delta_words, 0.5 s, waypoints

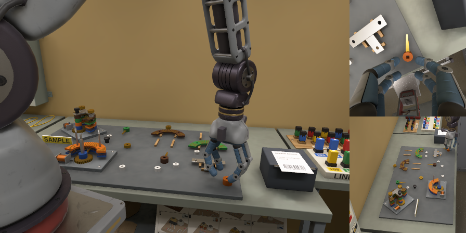R 135 329 554, -1 100 0, 80 1 -60, 31, tips 19 -24 147, 18 24 146, -18 23 146, -18 -23 146. Base. Camera 388, 0 31 95, 100 -1 0

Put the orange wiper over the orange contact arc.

R down 29 near 1 ccw 1i500500500m500500500r500500500 B500500500
